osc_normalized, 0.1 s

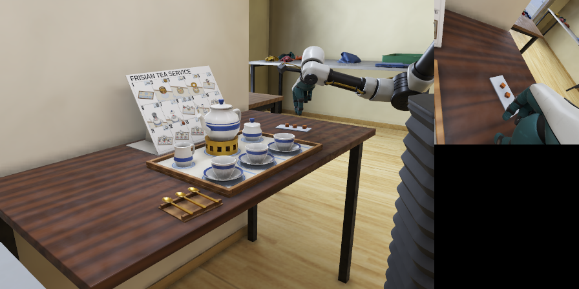R 421 -522 109, 0 0 -100, 25 -97 0, 12, tips 15 27 124, 15 65 125, 7 44 74, -10 40 66, -22 39 59. Base. Camera 425 850 396, 21 -93 -30, -98 -22 -2

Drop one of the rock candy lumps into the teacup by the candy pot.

[-0.022, -0.085, -0.001, 0.002, -0.002, -0.099, 0.69, 0.000, 0.000, 0.000, 0.000, 0.000, 0.000, 0.000, 0.000, 0.000, 0.000, 0.000, 0.000, 0.000, 0.000, 0.000, 0.000, 0.000, 0.000]
